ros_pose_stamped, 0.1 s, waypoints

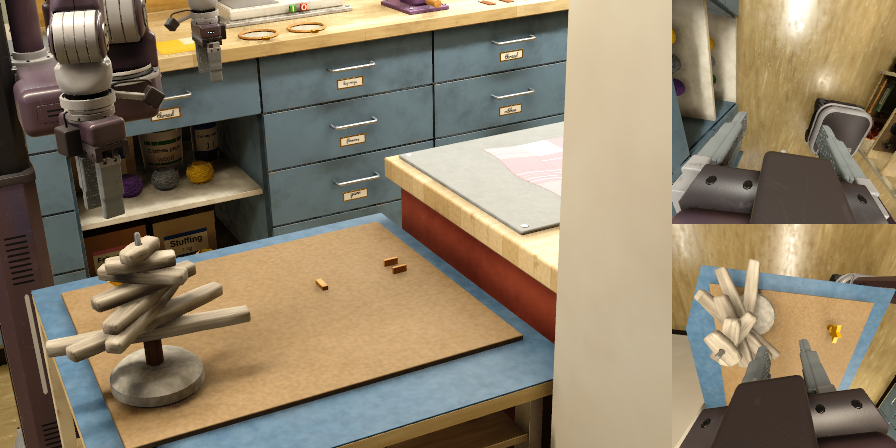R -46 -549 250, -1 -1 -100, -31 95 -1, 41. L 398 503 129, 0 0 -100, 0 -100 0, 94. Base. Camera -216 -1813 737, 34 85 -40, 92 -39 -5
right_pose: {position: {x: -0.0463, y: -0.5493, z: 0.2504}, orientation: {x: 0.155, y: -0.988, z: 0.007, w: 0.004}}
right_gripper: {position: 0.0405}
left_pose: {position: {x: 0.3979, y: 0.5034, z: 0.1293}, orientation: {x: 1.000, y: 0.000, z: 0.000, w: 0.000}}
left_gripper: {position: 0.0940}
base: {forward: 0.0000, left: 0.0000, turn_left: 0.000}

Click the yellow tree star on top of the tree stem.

right_pose: {position: {x: -0.0345, y: -0.4973, z: 0.2272}, orientation: {x: 0.094, y: -0.996, z: 0.003, w: 0.003}}
left_pose: {position: {x: 0.3978, y: 0.5028, z: 0.1296}, orientation: {x: 1.000, y: 0.000, z: -0.001, w: 0.000}}
base: {forward: 0.0006, left: 0.0000, turn_left: 0.000}
